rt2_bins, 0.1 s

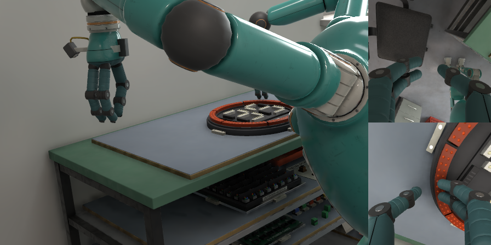R 352 -498 72, 1 -7 -100, 1 100 -7, 25, tips 0 -21 146, 12 20 146, -12 21 147. L 450 345 239, 1 5 -100, 0 -100 -5, 24, tips 0 21 145, 12 -20 146, -12 -20 146. Base. Camera -9 1137 463, 36 -89 -27, -93 -35 -9

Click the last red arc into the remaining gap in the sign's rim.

0 128 127 126 127 127 128 204 128 128 128 128 128 128 128 128 128 128 128 128 128 128 128 208 128 128 128 128 128 128 128 128 128 128 128 128
